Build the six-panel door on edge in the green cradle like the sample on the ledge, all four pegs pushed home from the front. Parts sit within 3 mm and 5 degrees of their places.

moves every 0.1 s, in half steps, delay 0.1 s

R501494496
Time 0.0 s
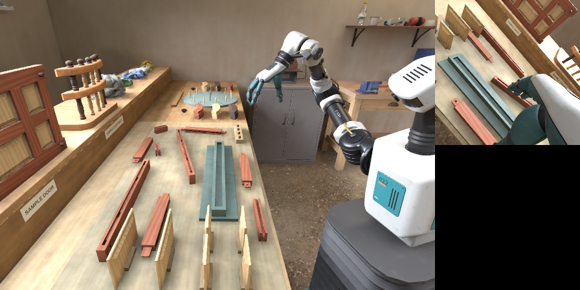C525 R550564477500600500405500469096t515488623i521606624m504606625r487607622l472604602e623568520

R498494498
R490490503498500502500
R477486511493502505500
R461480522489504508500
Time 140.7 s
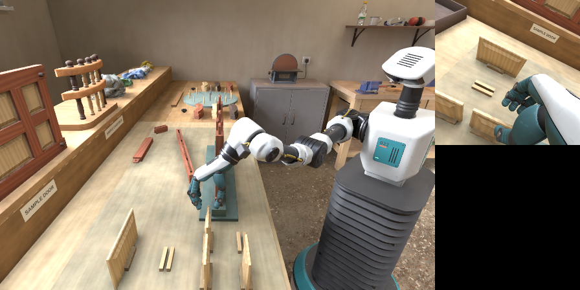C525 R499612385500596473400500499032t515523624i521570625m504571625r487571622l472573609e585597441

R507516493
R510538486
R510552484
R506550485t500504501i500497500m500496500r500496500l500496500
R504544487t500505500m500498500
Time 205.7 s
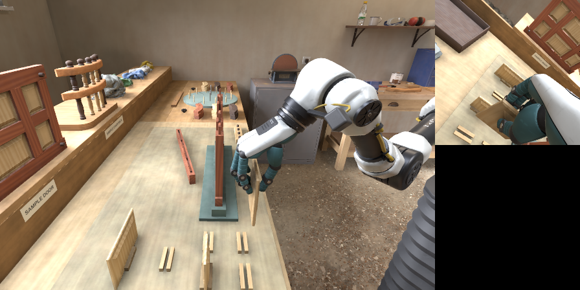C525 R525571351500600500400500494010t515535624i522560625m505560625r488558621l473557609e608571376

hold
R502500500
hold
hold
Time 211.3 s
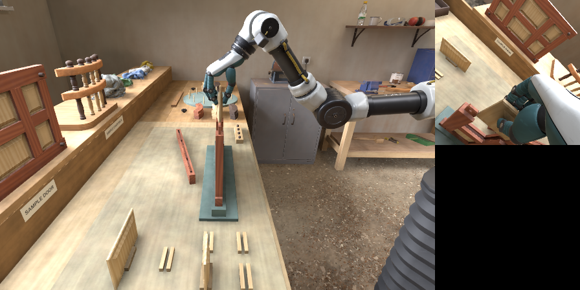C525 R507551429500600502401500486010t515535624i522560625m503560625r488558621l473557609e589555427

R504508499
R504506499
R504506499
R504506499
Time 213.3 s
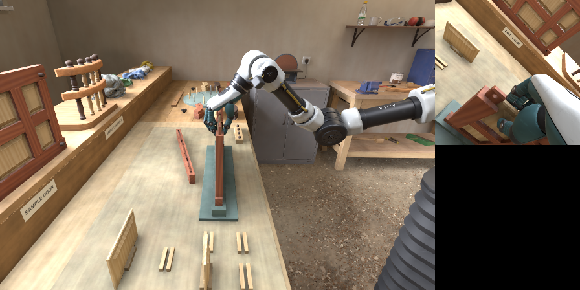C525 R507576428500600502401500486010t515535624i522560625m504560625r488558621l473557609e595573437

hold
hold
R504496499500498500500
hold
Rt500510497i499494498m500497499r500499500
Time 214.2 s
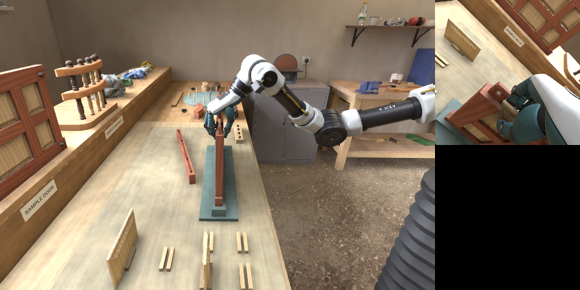C525 R507578429500600502401500485014t515532624i522561625m504561625r488559621l473557609e596575438

Rt500493500i500507500l499510500
Rt500496500i500504500r499505500l500508500
R504496497r499503500
R504482497l500502500
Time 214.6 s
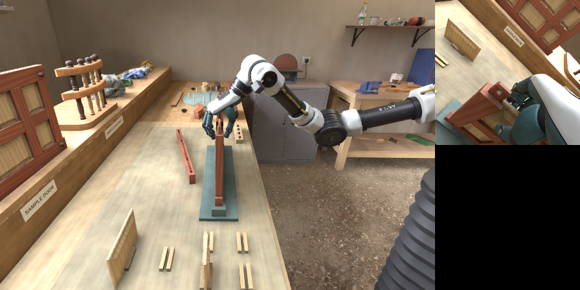C525 R507578429500600502401500485026t515526624i522568625m504567625r488567621l473569609e596575438

R504456499
R504436499
R504428499
R496434501499502504500t500497500i499503500m500503500r500503500l500503500
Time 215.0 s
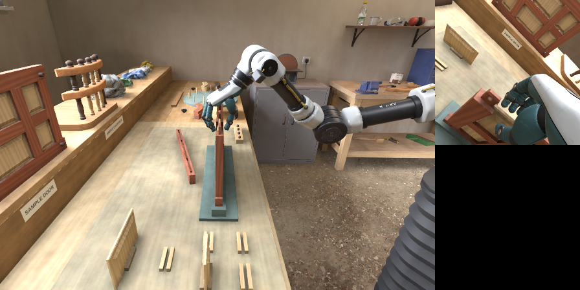C525 R507570428500600501401500485026t515526624i522568625m504567625r487568621l473570609e594571436

R482446505497506509500
R461474508496510513500
R437508513493516521500
R428538517493518523500
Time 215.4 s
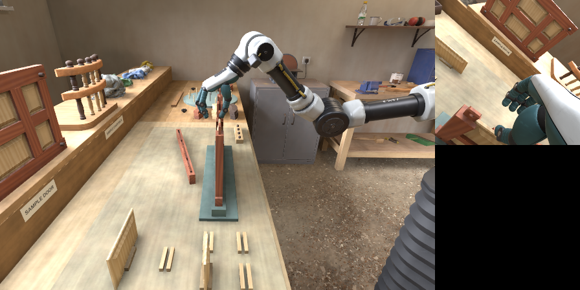C525 R500562430494600499401493491032t515523624i521571625m504570625r487571621l473573609e591563431

R436550518495518521500
R457542512496514515500
R482520505
hold
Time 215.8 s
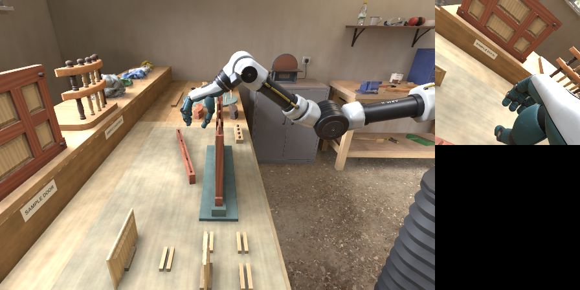C525 R488571433481598497402481502032t515523624i521571625m504570625r487571621l473573609e592565430

R506496499500500502500
hold
hold
R502496500
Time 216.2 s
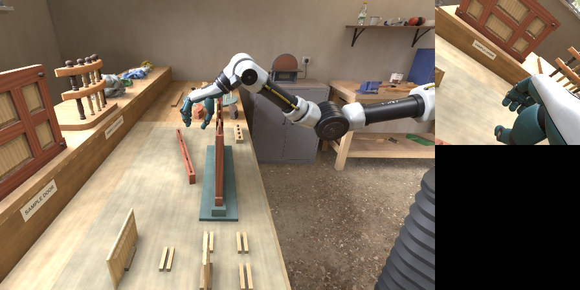C525 R488571433481598497402481502032t515523624i521571625m504570625r487571621l473573609e592566431

B504500502
B511500505
B519500509
B526500513
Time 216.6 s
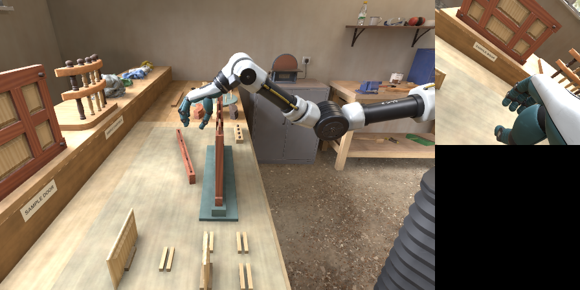C525 R486571430480598496402480501032t515523624i521571625m504570625r487571621l473573609e590566429

B533500517
B538500519
B542501521
B544501522
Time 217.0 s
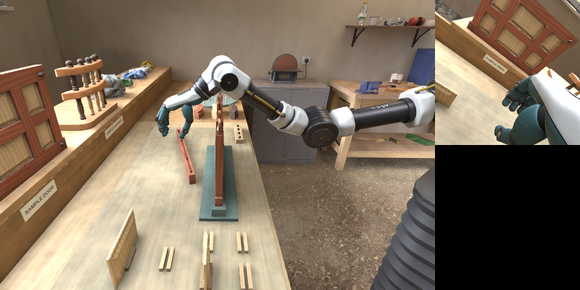C525 R471571410481598495402480496032t515523624i521571625m504570625r487571621l473573609e577566416

B545501523
B546500523
B545500523
B542501521
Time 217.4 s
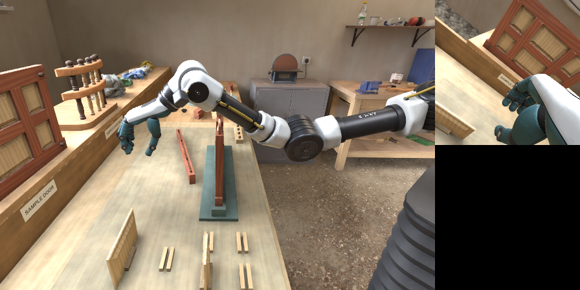C525 R452571380481598494403481489032t515523624i521571625m504570625r487571621l473573609e556566392

B537501519
B531500515
B525500513
B518500509
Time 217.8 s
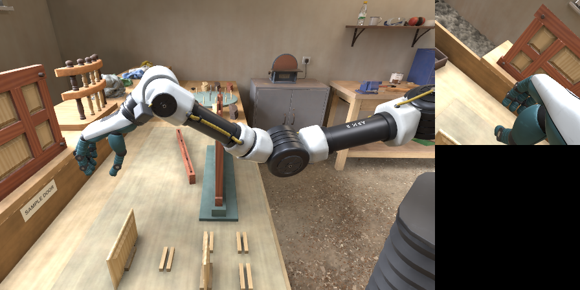C525 R442571361481598493403481484032t515523624i521571625m504570625r487571621l473573609e545566378

B510500505
hold
hold
hold
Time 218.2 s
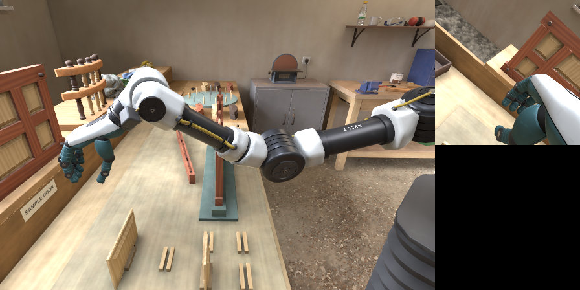C525 R440571357482598493403481483032t515523624i521571625m504570625r487571621l473573609e542566376

hold
hold
hold
hold
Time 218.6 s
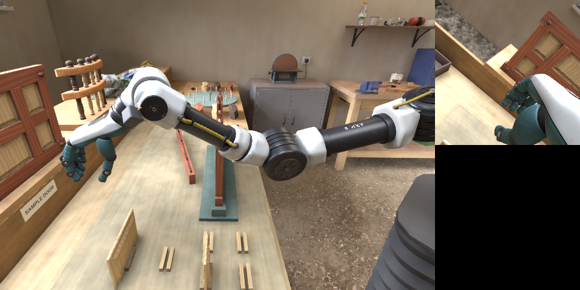C525 R440571357482598493403481483032t515523624i521571625m504570625r487571621l473573609e543566375

hold
hold
R507520505501504496500
R509550509503506491500
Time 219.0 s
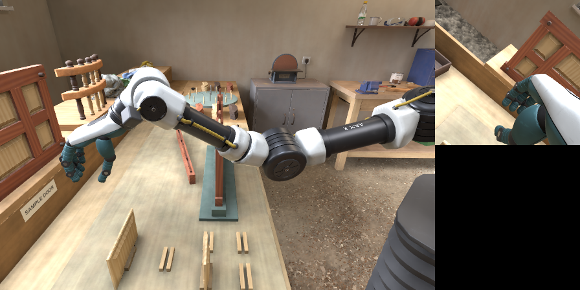C525 R440571357482598493403481483032t515523624i521571625m504570625r487571621l473573609e543566375

R510576515504508487500
R511586519504510487500
R513590520504512487500
R515590520504512487500
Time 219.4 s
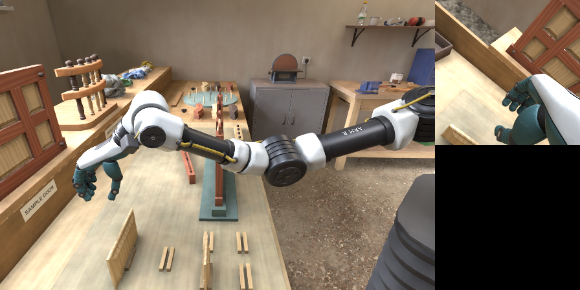C525 R442590361491600497401491490032t515523624i521571625m504570625r487571621l473573609e545573377

R517588518504512487500
R517582516502510490500
R514566514501508494500
R512546510501506496500
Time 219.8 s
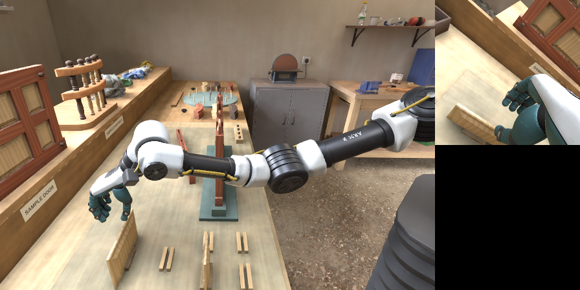C525 R444606364498600499400498497032t515523624i521571625m504570625r487571621l473573609e547577378

R507522507502504498500
hold
hold
hold
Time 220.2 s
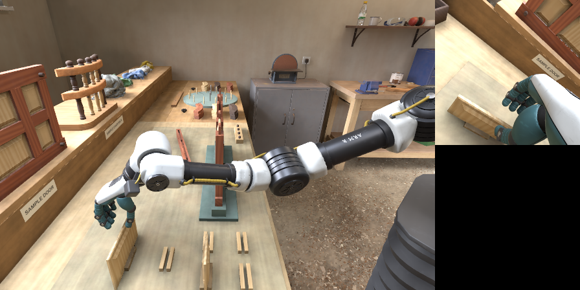C525 R445611366500600500400500499032t515523624i521571625m504570625r487571621l473573609e548580379

hold
hold
R506494499
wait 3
R504518499
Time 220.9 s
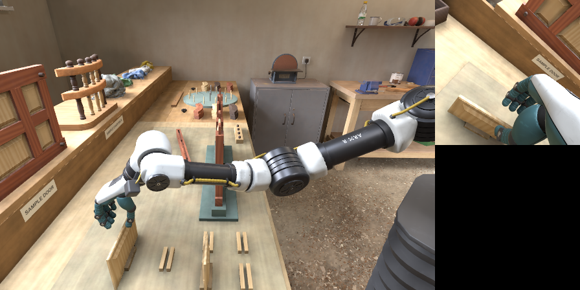C525 R445611365500600500400500499032t515523624i521571625m504570625r487571621l473573609e548580379

R502540500
R504554499
R504550499t500503500i500496500m500497500r500497500l500497500
R504544499t501506499i500498500m500499500
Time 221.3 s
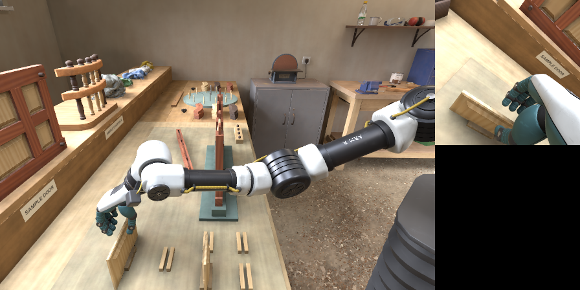C525 R445618365500600500400500499032t515523624i521571625m504570625r487571621l473573609e549581379

R504536499t500503500i500497500m500497500l500497500
R504518499500500500500t501508499i500497500
R504504499t500498500i501500500m501500500
Rt501508498i500495499m500498499
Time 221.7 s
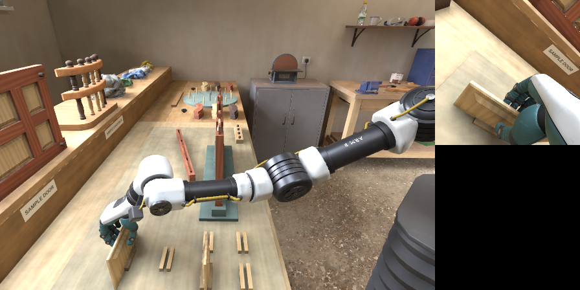C525 R445627365500600500400500499022t515530624i521567625m504567625r487568621l473570609e549583377

Rt499501501i500496500m500496500r500496500l500495500
Rt500501501
Rt499500502i500497501m500496501r500496500l500495500
Rt500502500i500496500m500496500r500496500l500495500
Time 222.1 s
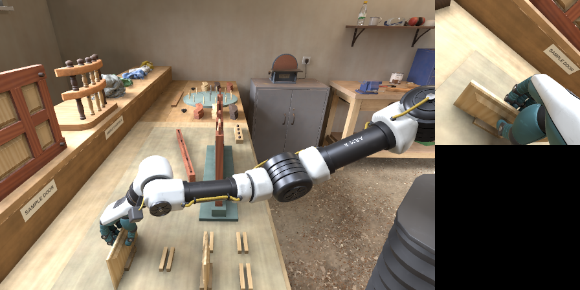C525 R445627365500600500400500499017t515531624i521563625m504564625r487565621l473566609e549583377

Rt500504500i500495500m500495500r500496500l500495500
Rt500505500i500494500m500495500r500496500l500495500
Rt500501500i500499500m500499500r500493500l500495500
Rt501511496i500495498m500498499
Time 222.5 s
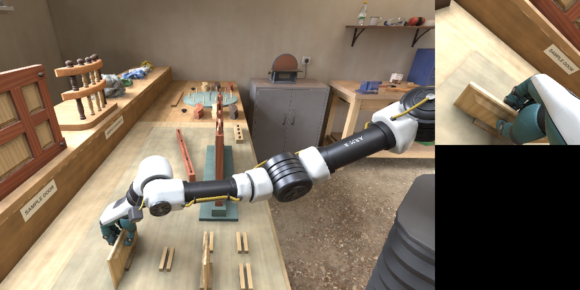C525 R445627365500600500400500499013t515532625i521559626m504560626r487560621l473560609e549583377

Rt502521492i500491496m500497498r500496499
Rt503528489i499488495m501495497r501496499
Rt503526489r501495498
R506490501498494500500i499487495m501493497r501495498l500498499
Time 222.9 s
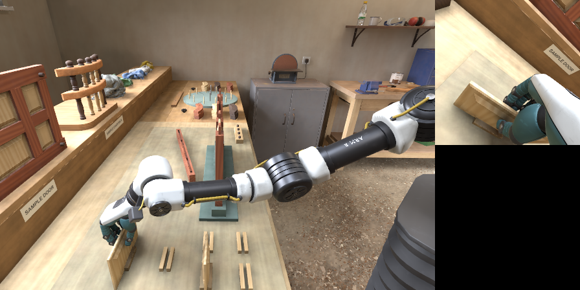C525 R445627365500600500400500499011t515534624i521559625m504560625r487559622l472557609e549583377

R506486501498488500500t502525490
R504476501500490500500
R504466499
R504458499
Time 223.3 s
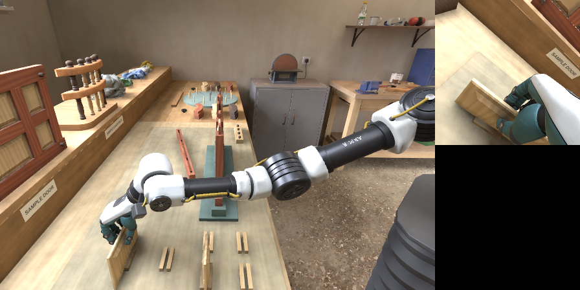C525 R445625365501600500400500493010t516534624i521559625m505559625r488558622l472556609e549582379

R506456499
R504460499
R504470501
R504482501
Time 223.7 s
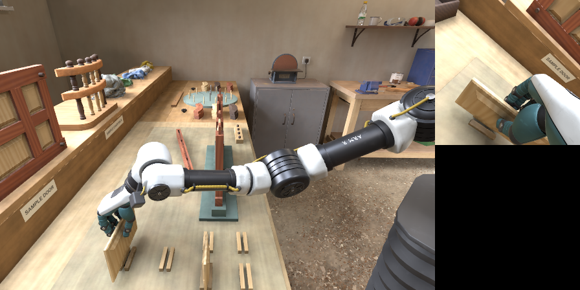C525 R445618365500600500400500493010t516534624i521560625m505559625r488558622l472556608e548581380

hold
hold
R501466504500496498500
R495436509501492496500
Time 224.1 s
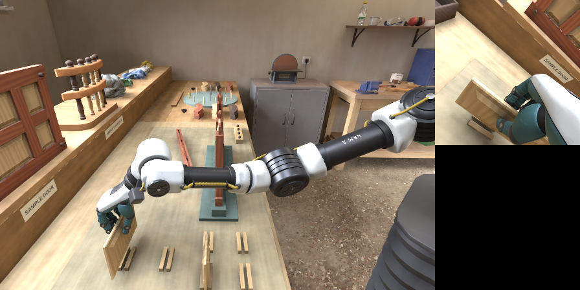C525 R445617365500600500400500493010t516534624i521560625m505559625r488558622l472556608e548581380

R492406513501488496500
R496398513499486496500
R496390515497486496500
R496392515498484498500
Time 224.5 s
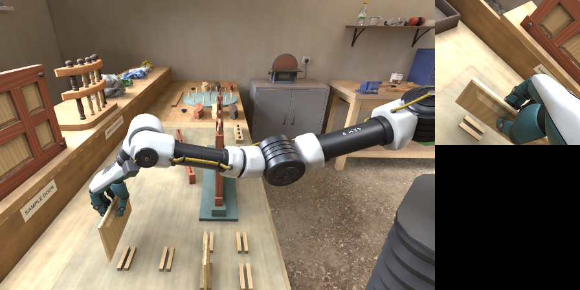C525 R443598368504600500401504484010t516534624i521560625m505559625r488558622l472556608e542565377

R498392514498482502500
R500392514497482505500
R502402514495486505500
R504416512495488505500t500525490i500486495m500495498
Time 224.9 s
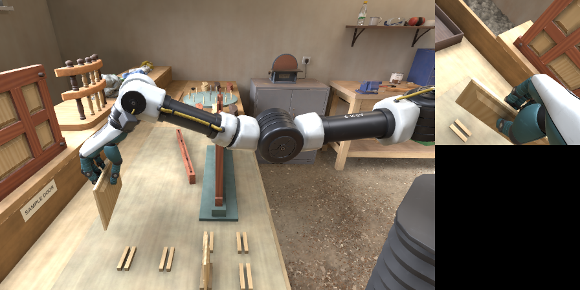C525 R441580370503600499404503474010t516534624i521560625m505559625r488558622l472556608e540552376

R507450505
hold
R508496499
hold
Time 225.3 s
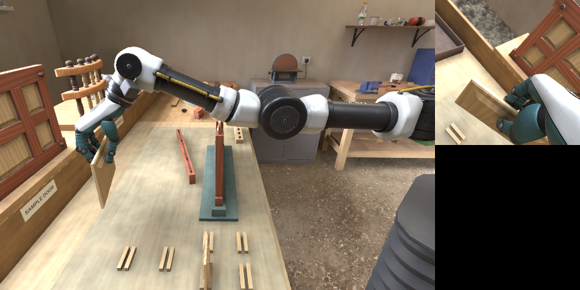C525 R441569372502600496405500468010t516534624i522560625m504559625r488558622l472556608e539541376

hold
hold
B499500499
B495501491
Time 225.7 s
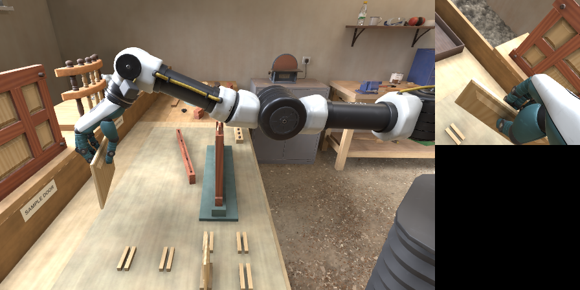C525 R440569372502600496405500469010t516534624i522560625m504559625r488558622l472556608e539541376

B487502477
B478504460
R518490510498498502500 B471506445
B465508435
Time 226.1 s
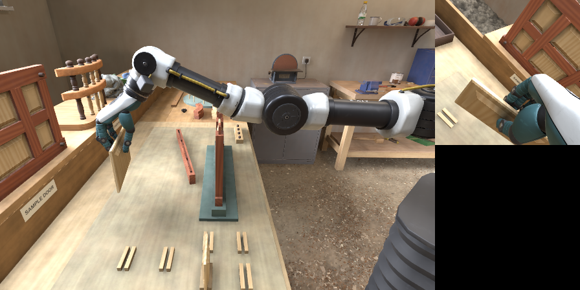C525 R449570398501600496402500478010t516534624i522560625m504559625r488558622l472556608e549542393

Rt499524491 B462509430
B462509430
B465508434
B471507445
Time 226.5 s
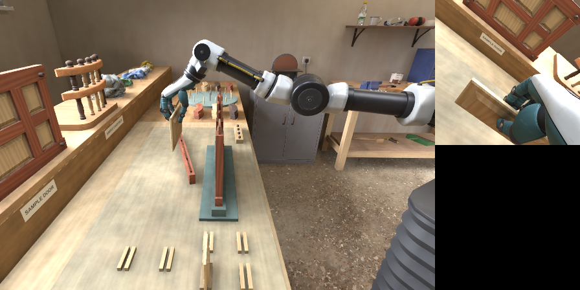C525 R475569443500600496400500496010t516534624i522560625m504559625r488558622l472556608e568542416

B478505458
B487503474
hold
hold
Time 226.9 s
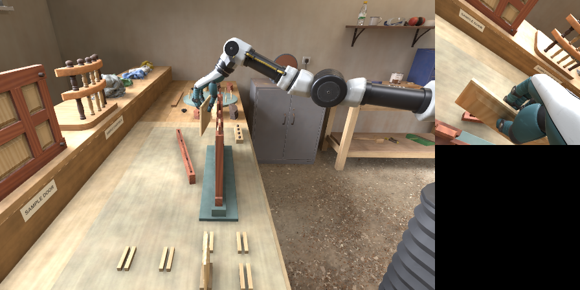C525 R494569466499600496400499506010t516534624i522560625m504559625r488558622l472556608e586541432

hold
hold
hold
hold
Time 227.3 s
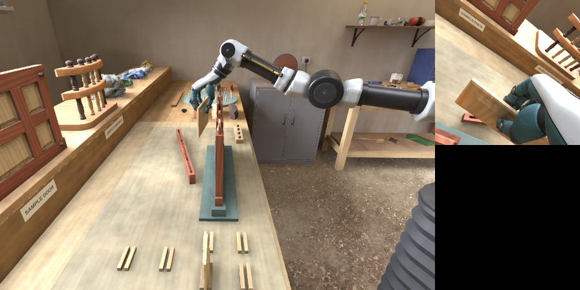C525 R491570465500600496400500506010t516534624i522560625m504559625r488558622l472556608e585541431

hold
hold
hold
hold
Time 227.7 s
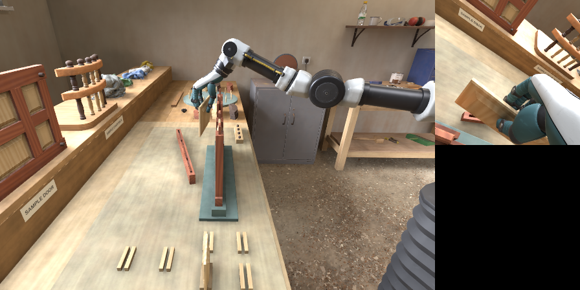C525 R492569465500600496400500506010t516534624i522560625m504559625r488558622l472556608e585541432

R510466501501496504500
R515434504501490508500
R521406507502486514500
R527398506504484514500
